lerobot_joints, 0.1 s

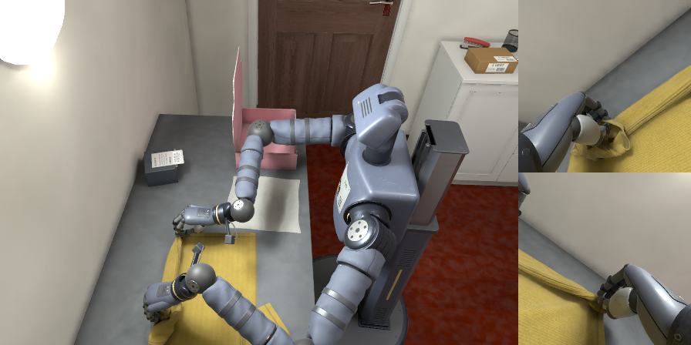R joints 85 1 -100 90 13 -82 98, 615 126 845, 56 5 -83, 83 7 56, 0, tips 15 42 123, 21 54 126, 4 54 125, -12 49 122, -28 51 110. L joints 45 57 -30 101 47 -75 31, 607 371 838, 11 1 -99, -99 -8 -11, 0, tips 16 -45 121, 21 -58 125, 4 -55 124, -12 -54 122, -28 -56 109. Torso joints 533. Base. Camera 293 864 1879, 7 -71 -70, -99 -11 1
{"right_j1.pos": 85.2, "right_j2.pos": 0.9, "right_j3.pos": -99.7, "right_j4.pos": 89.7, "right_j5.pos": 13.1, "right_j6.pos": -81.9, "right_j7.pos": 97.7, "right_grip.pos": 0, "right_thumb_x.pos": 15.3, "right_thumb_y.pos": 42.0, "right_thumb_z.pos": 122.6, "right_index_x.pos": 21.4, "right_index_y.pos": 54.4, "right_index_z.pos": 125.5, "right_middle_x.pos": 3.8, "right_middle_y.pos": 54.0, "right_middle_z.pos": 124.8, "right_ring_x.pos": -12.2, "right_ring_y.pos": 49.5, "right_ring_z.pos": 121.9, "right_little_x.pos": -27.8, "right_little_y.pos": 51.5, "right_little_z.pos": 109.5, "left_j1.pos": 44.6, "left_j2.pos": 56.5, "left_j3.pos": -30.2, "left_j4.pos": 101.2, "left_j5.pos": 46.9, "left_j6.pos": -75.0, "left_j7.pos": 31.1, "left_grip.pos": 0, "left_thumb_x.pos": 15.8, "left_thumb_y.pos": -45.1, "left_thumb_z.pos": 121.5, "left_index_x.pos": 20.6, "left_index_y.pos": -57.7, "left_index_z.pos": 124.7, "left_middle_x.pos": 4.1, "left_middle_y.pos": -55.4, "left_middle_z.pos": 123.8, "left_ring_x.pos": -12.4, "left_ring_y.pos": -53.7, "left_ring_z.pos": 121.7, "left_little_x.pos": -27.6, "left_little_y.pos": -55.7, "left_little_z.pos": 109.2, "t1.pos": 532.9, "forward.pos": 0.0, "left.pos": 0.0, "turn_left.pos": 0.0}

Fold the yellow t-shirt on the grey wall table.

{"right_j1.pos": 85.2, "right_j2.pos": 0.9, "right_j3.pos": -99.7, "right_j4.pos": 89.8, "right_j5.pos": 13.0, "right_j6.pos": -82.1, "right_j7.pos": 97.7, "right_grip.pos": 0, "right_thumb_x.pos": 16.8, "right_thumb_y.pos": 54.2, "right_thumb_z.pos": 117.6, "right_index_x.pos": 20.5, "right_index_y.pos": 45.4, "right_index_z.pos": 122.3, "right_middle_x.pos": 4.2, "right_middle_y.pos": 50.9, "right_middle_z.pos": 123.6, "right_ring_x.pos": -12.2, "right_ring_y.pos": 49.9, "right_ring_z.pos": 121.9, "right_little_x.pos": -27.7, "right_little_y.pos": 51.4, "right_little_z.pos": 109.5, "left_j1.pos": 43.5, "left_j2.pos": 58.2, "left_j3.pos": -29.0, "left_j4.pos": 103.9, "left_j5.pos": 46.4, "left_j6.pos": -73.9, "left_j7.pos": 32.4, "left_grip.pos": 0, "left_thumb_x.pos": 17.1, "left_thumb_y.pos": -53.2, "left_thumb_z.pos": 118.2, "left_index_x.pos": 20.2, "left_index_y.pos": -50.8, "left_index_z.pos": 122.4, "left_middle_x.pos": 4.2, "left_middle_y.pos": -53.8, "left_middle_z.pos": 123.0, "left_ring_x.pos": -12.4, "left_ring_y.pos": -53.6, "left_ring_z.pos": 121.7, "left_little_x.pos": -27.5, "left_little_y.pos": -55.6, "left_little_z.pos": 109.2, "t1.pos": 532.9, "forward.pos": 0.0, "left.pos": 0.0, "turn_left.pos": 0.0}
